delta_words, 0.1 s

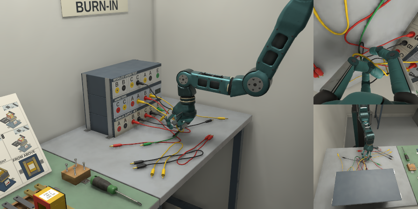R 79 543 1230, -28 84 47, -44 -54 72, 29, tips 0 29 106, 17 10 153, -17 10 153. Base. Camera 1441, 0 34 94, 100 1 0

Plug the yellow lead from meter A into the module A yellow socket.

R left 1 down 1 tipaway 0 open 1t500500500i500500500m500500500
